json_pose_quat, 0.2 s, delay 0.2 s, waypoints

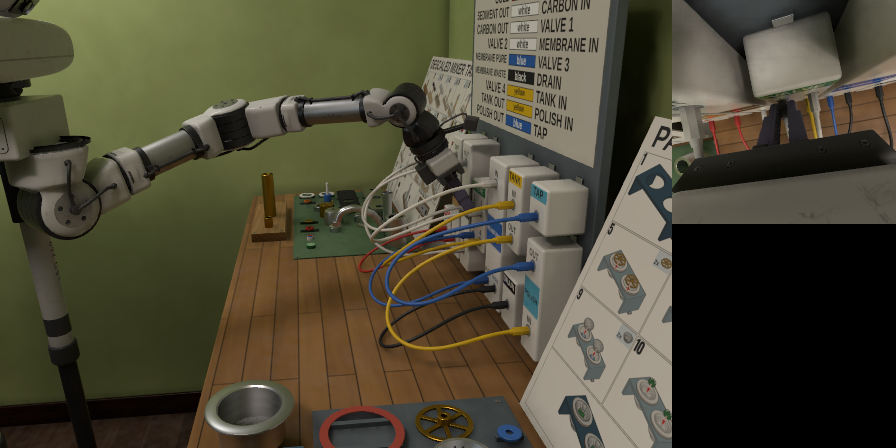R 960 73 195, 52 0 -85, 0 -100 0, 11. Base. Camera 659 -950 505, 5 95 -31, 100 -6 -4
{"arm": {"position": [0.960, 0.073, 0.195], "rotation": [0.002, -0.963, -0.001, -0.271], "gripper": 0.011}, "base": [0.000, 0.000, 0.000]}

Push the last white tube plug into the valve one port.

{"arm": {"position": [0.956, 0.073, 0.198], "rotation": [0.001, -0.964, 0.000, -0.268], "gripper": 0.020}, "base": [0.000, 0.000, 0.001]}
